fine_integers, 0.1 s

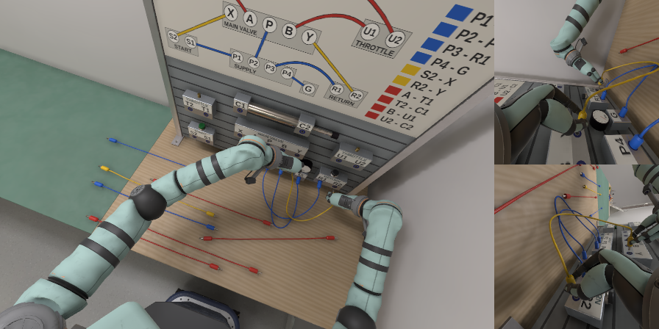R 661 -311 88, 57 -5 -82, 2 100 -5, 3, tips 13 28 104, 13 50 106, 6 37 55. L 663 -136 193, 57 -22 -79, 3 97 -25, 2, tips 13 -28 104, 13 -50 106, 6 -37 55. Base. Camera 256 -41 809, 50 7 -86, 31 -94 11
66105,-31126,8753,42,25287,-732,279,1276,2839,10429,1319,5045,10555,561,3711,5463,66318,-13555,19299,-579,25109,-3255,233,1277,-2839,10442,1298,-4977,10639,555,-3686,5491,0,0,0

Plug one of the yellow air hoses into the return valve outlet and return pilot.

66828,-30959,8943,-97,25277,-712,0,1345,3459,10247,1419,4341,10349,559,3714,5481,66866,-13497,19517,-230,25024,-3354,0,1362,-3732,10165,1442,-3950,10364,551,-3683,5499,10,-2,0
